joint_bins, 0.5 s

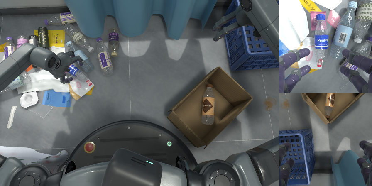R joints 87 76 -78 105 91 -98 -61, 603 -451 416, 0 0 -100, 0 100 0, 151, tips 22 -87 176, 22 87 176, -22 87 176, -22 -87 176. L joints 67 68 -93 95 -98 53 -10, 585 284 128, 19 -16 -97, 76 -60 24, 72, tips 22 46 176, 22 -45 176, -22 -45 176, -22 45 176. Torso joints 11. Camera 147 -39 1291, 25 -1 -97, -4 -100 0

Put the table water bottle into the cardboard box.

128 128 128 128 128 128 128 255 128 128 128 128 128 128 128 128 128 128 128 128 123 129 129 113 134 121 121 122 128 128 128 128 128 128 128 128 128 128 128 128 128
